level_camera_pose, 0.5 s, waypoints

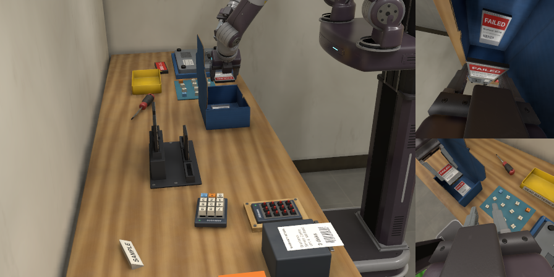R 44 459 1864, -41 66 -63, -84 0 54, 34. L 44 532 1603, -7 79 61, -99 1 -12, 69. Base. Camera 1496, -1 44 90, 100 2 0
R511615716459566437416500554034 L511633651493579561401501488069 B500500500

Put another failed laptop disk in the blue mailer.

L510651650493579561401500488055
